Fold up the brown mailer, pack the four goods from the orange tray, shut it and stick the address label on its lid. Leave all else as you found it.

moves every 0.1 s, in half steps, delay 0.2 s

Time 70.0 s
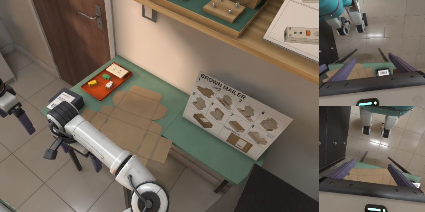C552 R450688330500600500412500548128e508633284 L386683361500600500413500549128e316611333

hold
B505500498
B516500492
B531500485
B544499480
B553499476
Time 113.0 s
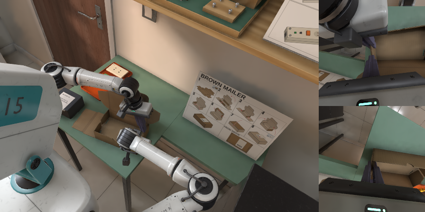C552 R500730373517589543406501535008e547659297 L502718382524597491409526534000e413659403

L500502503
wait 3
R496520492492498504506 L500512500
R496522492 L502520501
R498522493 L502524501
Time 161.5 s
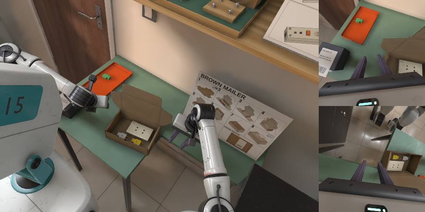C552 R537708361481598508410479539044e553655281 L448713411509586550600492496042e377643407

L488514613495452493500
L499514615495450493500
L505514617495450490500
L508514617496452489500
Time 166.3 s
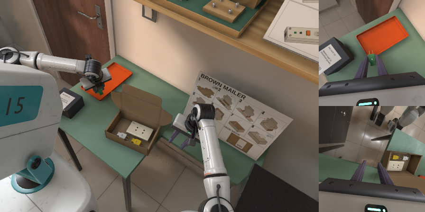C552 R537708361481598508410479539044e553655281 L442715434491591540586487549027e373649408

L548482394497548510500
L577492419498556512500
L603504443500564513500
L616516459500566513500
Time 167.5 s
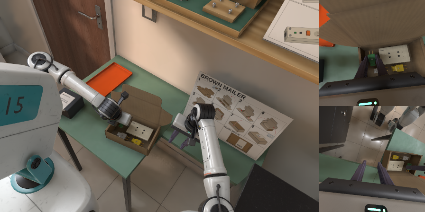C552 R537708361481598508410479539044e553655281 L477729398513591539592504461027e403650406

L500510500
hold
hold
hold
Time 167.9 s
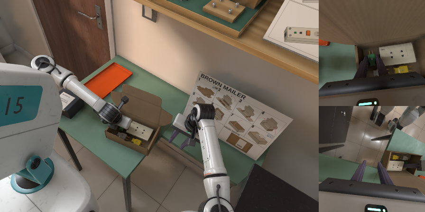C552 R537708361481598508410479539044e553655281 L477735399513591538592504461037e404654406

hold
L500500500
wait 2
R502484507496518502500 L498462496
R501470514493536505500 L498420493
R500464516492542506500 L496398489
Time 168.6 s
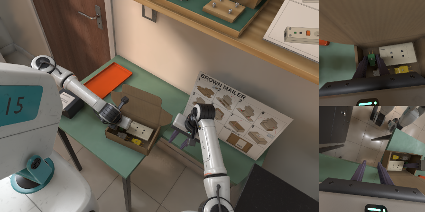C552 R537707361481598508411479540044e553655281 L477735399512591538592504461034e404654406

R503464515490542505500 L492396488500504500510
R504464517492542504500 L485398493495522496500e444450497
R501464517492542504500 L477404499490540494500e412468504
R501464517492542504500 L475418505488550492500
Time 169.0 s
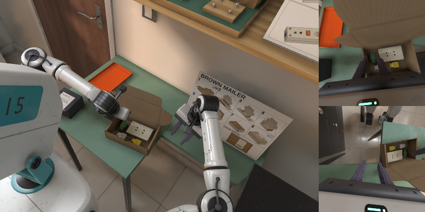C552 R538699364479598508429479568044e551652285 L475713396515591538591503458036e400644405

R501468517492542506500 L478434507489554491500
R502470520492542506500 L478442510489556491500
R499470523492540504500 L477442509488558492500
R498470524490540502500 L477442509488556492500
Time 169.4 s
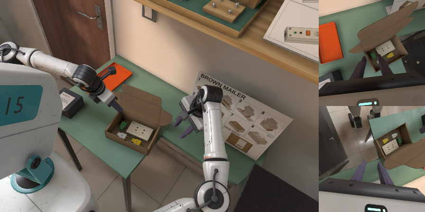C552 R538692368478597509456482588044e548647289 L470695397533592521568493427044e380641406

R496474526489542504500 L478442510491556489500
R494478529490542505500 L484444515493556486500
R491480532490540502500 L488448521496556486500
R489484538490540502500 L495452530501554480500
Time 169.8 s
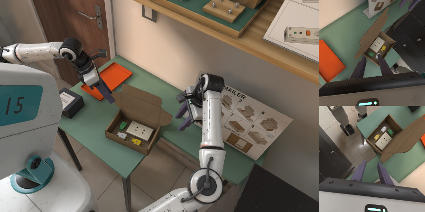C552 R538686374478597508486489598044e544643296 L465682400544590497530482406044e366646406

R486488541489540504500 L503458539506550474500
R486492541487540502500 L514464546510548469500
R483500541489540501500 L522472548513544466500e505518504
R481522534492532501500 L537494537513536466500
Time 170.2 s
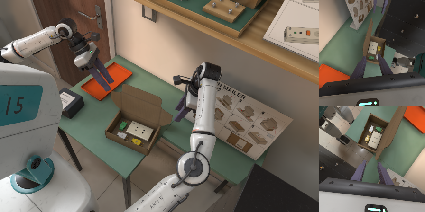C552 R535682382477597507517497598044e536640306 L465671407553582479488482402044e364650407

R481542526494522500500 L546514523512528473500
R490534515497512500500 L533514510507516485500
L513506503
hold
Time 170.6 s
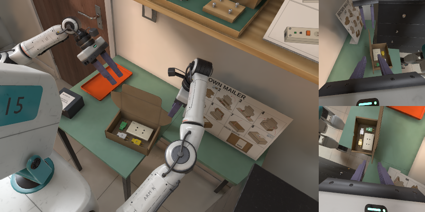C552 R531688389478597505538504592044e529642315 L473671414563571470462495408044e367655408

L498500499
hold
hold
R497514500 L510512495
R493526502 L522524490499500502500
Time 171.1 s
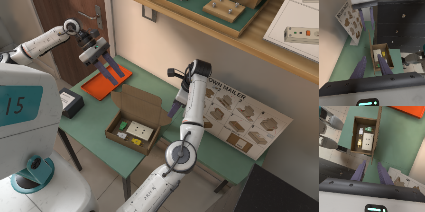C552 R531688389478597505539504592044e529642315 L473671414564571470461496408044e368656408

R493532502 L529530488
R493532502 L528530489497500500500
R493530502 L526530488
R494528500e510508495 L525528489497500500500
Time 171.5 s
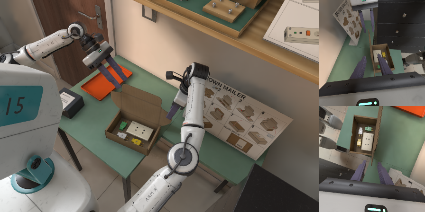C552 R530693389478597505539504592044e531645314 L477676413564571470461495408044e370657409

R497518500e505502497 L516516493
Re501498498
hold
R500498500500500500460 L499500502500500500460
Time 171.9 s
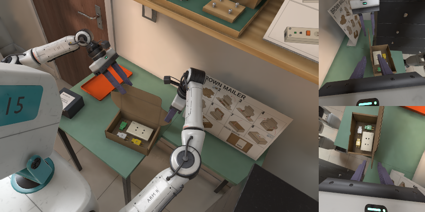C552 R529699389478597505539504592044e533647313 L482681410563570468461494408044e373659409

R500500500500500500460 L499500502500500500460
R499500502500500500460 L500500500500500500460
hold
R500500500500500500475 L500500500500500500462
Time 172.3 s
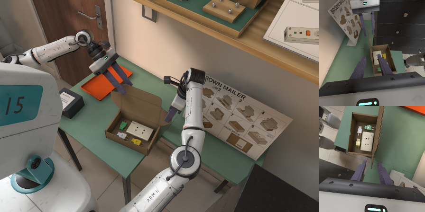C552 R529698390478597505539504592036e533646313 L482681410563570468461494408044e373659409

hold
hold
hold
hold
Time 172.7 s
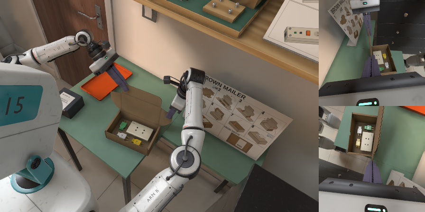C552 R529698390478597505539504592002e533646313 L482681410564570468461494408002e373659409

hold
L498500496519500493500
L496500489539500486500
L495502488544500482500
L495504490544502482500
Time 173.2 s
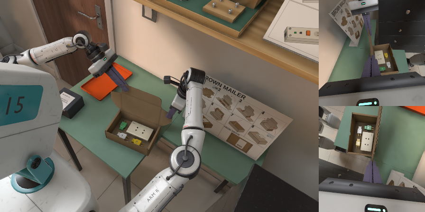C552 R529698390478597505539504592002e533646313 L482681410567571476462505408002e370659409

L495506490547502482500
L495506490547500482500
L495508490544500482500
R500500497499500502500 L495510493544502482500
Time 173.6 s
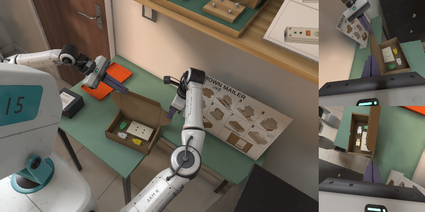C552 R529698390478597506539503592002e533646313 L481682407577564500465542416002e359661406

L495510493545502484500
R500500500 L497512495544500482500e471516488
L495512496544500482500
L497512497543500484500
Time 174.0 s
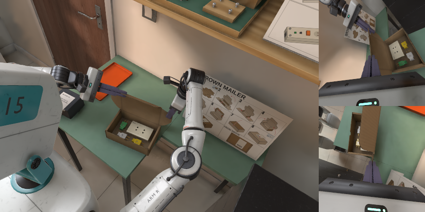C552 R529698390479597506539503592002e533646312 L480683405585549520474572436002e351664404

L498512499534500487500
L498510499526500491500
L500508500523502491500e494536492
L503506497521502491500e495560490
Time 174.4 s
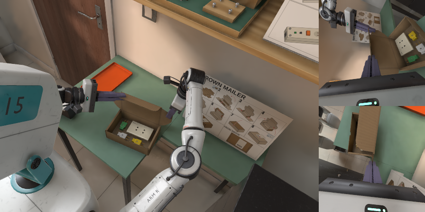C552 R529698390478597506539503592002e533646313 L479685403590530532484591461002e347670401

L508504491516504493500e504584485
L505502494512504495500e508598475
L500502500510502495500e504602464
L501502498511504493500e505594460
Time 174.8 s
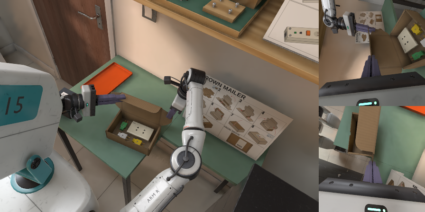C552 R530698390478597506539503592002e533646312 L480686403591520535489596475002e346682399

L501502498511502493500e508586457
L500502500511502493500e509580452
L502502501510502495500e510570454
L502502501510502495500e512562452
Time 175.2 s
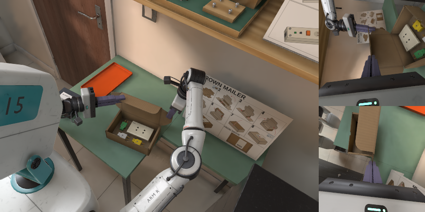C552 R529698390478597506539503592002e533646312 L479687403592514537492598482002e348703391

L503504500518502491500e518582426
L501508498531502485500e523606383
L499506502523500488500e533586394
L499496502486500504500e550538469
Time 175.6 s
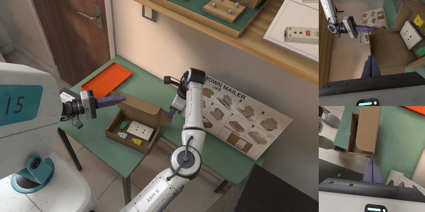C552 R529698390478597506539503592002e533646313 L479688403593505537497600494002e351719379

L503488503455500516500
L504486501446500520500
L505486504448500518528e565454587
L505488504450500518500
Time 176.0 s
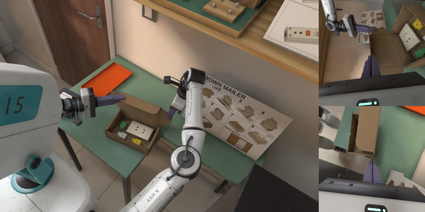C552 R529698390478597506539503592002e533646313 L479687403592517536490597479002e362729372

L503488505450500518500
L505490507450500518500
L488480508455498519534
L451458505462498520500e516426553
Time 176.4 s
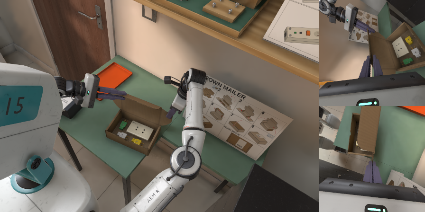C552 R529698390478597506539503592002e533646313 L480684404587544523476579443021e377717389

L434454507468496525500e481400560
L445476516470492538500e471378559
L464496527471490546500e484376547
L474506533473490548500e501384533
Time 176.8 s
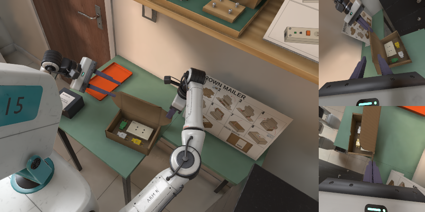C552 R529698390478597506539503592002e533646313 L470676406576564511465554423044e381700402

L480512533474490549500e516396521
L481514534476488550500e527404512
L484524531475488547500e533418507
Re498500499 L491546526479490543500e534444500
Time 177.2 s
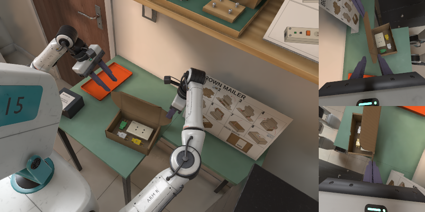C552 R529698390478597506539503592002e533646313 L464678413546589499457521412044e381675409

L499560517484492531500e523468498
L506562505494496513500e497486500
L510558498e483500501
L511552493501500498500e479502500
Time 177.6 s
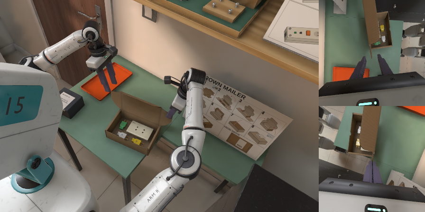C552 R529698390477597506539504592002e533646313 L463689418519597487461496408044e388661410

L508538494500500500460e484500500
L504516498500500500460
L501504498500500500460
L500500500500500500460
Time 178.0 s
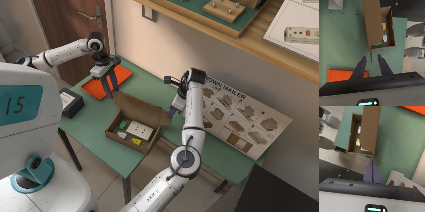C552 R529698390478597506539503592002e533646313 L465698417519597488461496408044e384661410

L500500500500500500479
hold
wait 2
R495500493498520499500 L498498493500480500500
R493500486498540499500 L496498486500460500500
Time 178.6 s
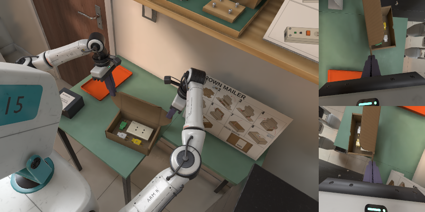C552 R529698390478597506539504592002e533646313 L465698417519597488461496408002e384661410

R492500485498546499500 L497498485502454501500
R490500487498548499500 L499498486500454500500
R489500488498548499500 L500500484500452500500
R488500490498548499500 L501498483499452502500
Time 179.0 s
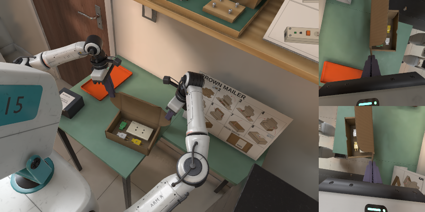C552 R528698388480597511559503580002e538645306 L464698414521598494484497401002e382661410

R487500491498546499500 L503498484499452502500
R487500491497546497500 L504500485499452502500
R485500493497548500500 L506500484502454501500
R485500493497548500500 L507498485502454501500
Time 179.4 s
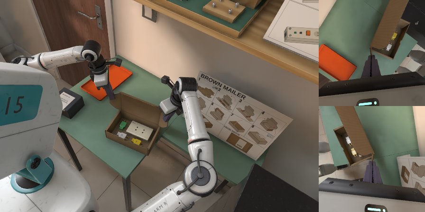C552 R525698385486598517584502554002e542642300 L464698411521598501520497402002e381660410

R484500494498546499500 L509500487499452502500
R483500496498546499500 L509500487500452500500
R483500499498548499500 L509500487502454501500
R484500500497548500500 L513500488500454503500e525472495
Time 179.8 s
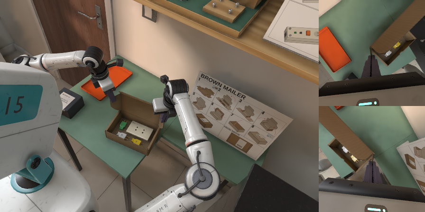C552 R522698384494598520598502521002e542639297 L466698408518598509553498415002e384658410

R483500501497546500500 L513500490499454502500e525460492
R483500501498546499500 L513500490500454500500
R482500503498546499500e477476517 L513500490502452501500
R485502503501544498500 L513502490504456501500e526470491
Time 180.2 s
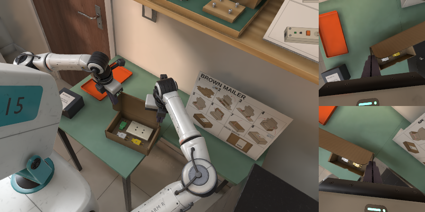C552 R519698384502598519599501485002e539636299 L468698405512598514580499440002e389653409

R486510488516528493500 L504508483519474493500e502472494
R486518473536508486500 L491516471537492484500e486486498
R489524464544500482500 L486524464545500481500e490494499
R489528464544500482500 L486528467547500482500
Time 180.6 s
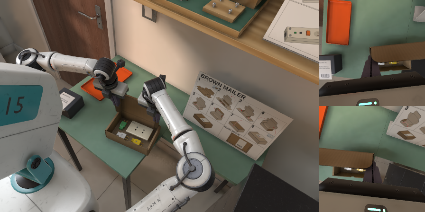C552 R515699384512597523590500456002e537631299 L470699402508597524594500466002e394647407

R489534467544500482500 L486532470547500482500
R489538470544500482500 L488534471547498482500e558480484
R489540472541502482500 L488538474547498482500e586468470
R491540477541502482500 L490536478544498482511e604474457
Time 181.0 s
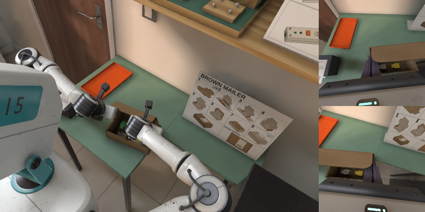C552 R512704376525579556590502457002e543630285 L467705395523580556594498465002e395647407

R493528486529500491500 L493524486530500486500e582486462
R497512495510500498500 L498510496512500495500
R499504502
hold
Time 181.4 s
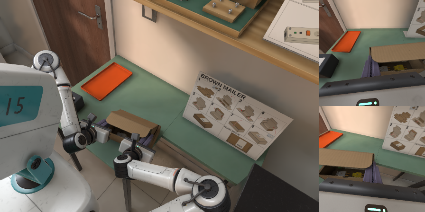C552 R510712371534554577591504458002e547641289 L465712390532555577593496464006e414642399

hold
L500500500
L496496489493500502500e493482499
L491490477482500506500e477460496
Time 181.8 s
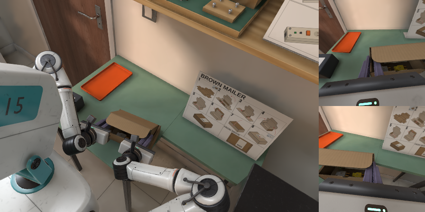C552 R510712371534554577591504458002e547641289 L465712390532555578593496464013e415642398

L488486468474500509500e463460500
L485484469472500511517
L462482489479496519500
L432480518486492532500e436460501
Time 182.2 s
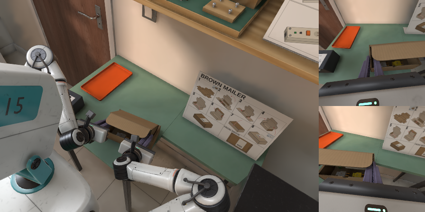C552 R510712371534554577591504458002e547641289 L463710385529566569594496465013e411636398

L438476526493506536500e427452496
L470468519497532531500e423472501
L491468516498548527500e421492506
L498468514498554527520e424500506
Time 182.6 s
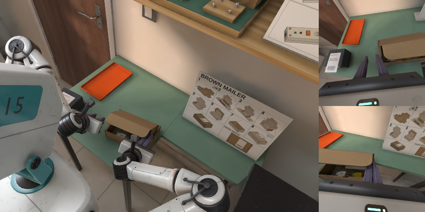C552 R510712371534554577591504458002e547641289 L451704387515577562591514461030e397628399

L504468511499556526500e431502501
L508468506499554526500
L517470501499554526500
L525472495499554526500
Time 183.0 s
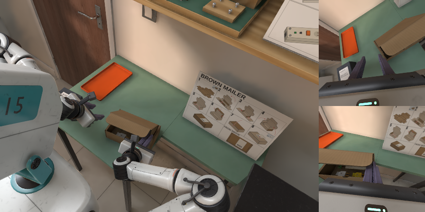C552 R510712371534554577591504458002e547641289 L451697390523581554564529429050e380627400

L533474489499554526500
L539476486499554526500
L545480484498554524500
L554482483498554524500
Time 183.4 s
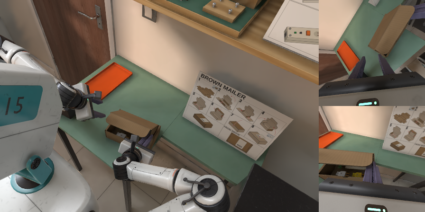C552 R510712371534554577591504458002e547641289 L457691388526586543523537410050e376628400

L565492482499554526500e561494496
L576504478499554526500e577494492
L565512482499540517500
L542518488499520507500
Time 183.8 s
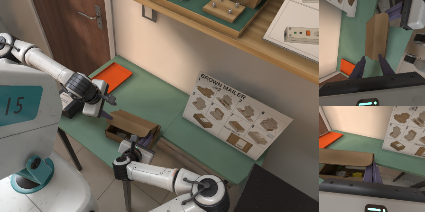C552 R510712371534554577591504458002e547641289 L470688384524592531478536409050e386627400

L525524492
L521526491
L515518495
hold
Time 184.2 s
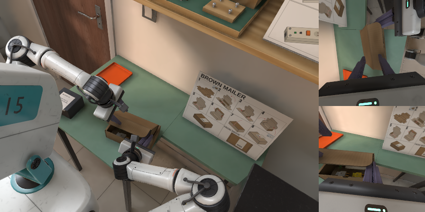C552 R510712371534554577591504458002e547641289 L479692381522594527464534413050e398628399

hold
R502502501499500502511
hold
hold
hold
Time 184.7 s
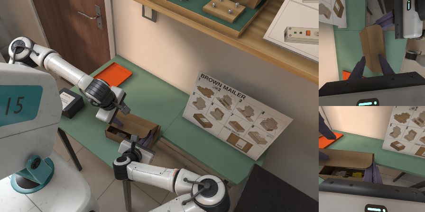C552 R510712371534554577591504458002e547641289 L481694381523593527464534413050e400629399

hold
hold
hold
hold
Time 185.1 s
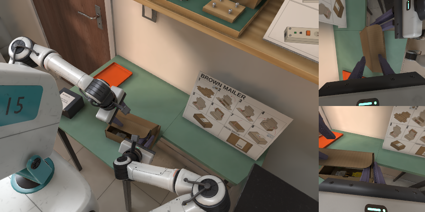C552 R510712371534554577591504458013e547641289 L481694381523593527464534413050e400629399

hold
R495496490492500504500
R491490477481500507500
R488484468475498511500
R489484467475498511500
R526488470471508507500e493460462
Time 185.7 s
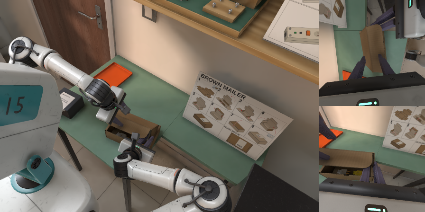C552 R509711369532560573590504457013e546638286 L481694381523593527464534413050e400629399

R576492473466520500500e493464462
R591506501464514511500
R584522540466496531500
R567524570472486539500
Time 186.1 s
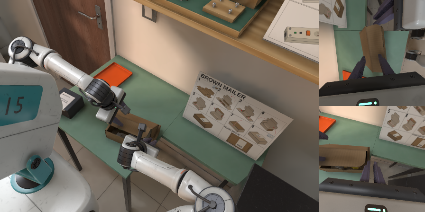C552 R515708362533576556587498452013e545630278 L480694381523593527464534413050e400629399

R551518582479486537500
R538516582481486531517
R529516574484488528500
R524516568485490524500
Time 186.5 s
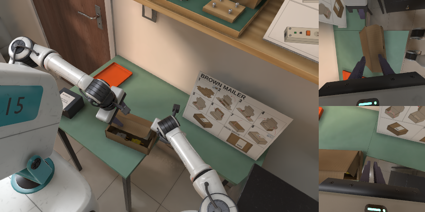C552 R531712375508592539589511456013e549637278 L480694381523593527464534413050e400629399

R511518564486490522500
R482522561486490522500
R461528559488492521500
R444530557489494519530
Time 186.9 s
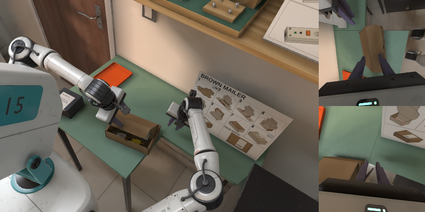C552 R536716390485595527589525461030e545647297 L480694381523593527464534413050e400629399

R421528553493494515500
R400526549495496509500
R394524544496498505500
R401522534497500503500
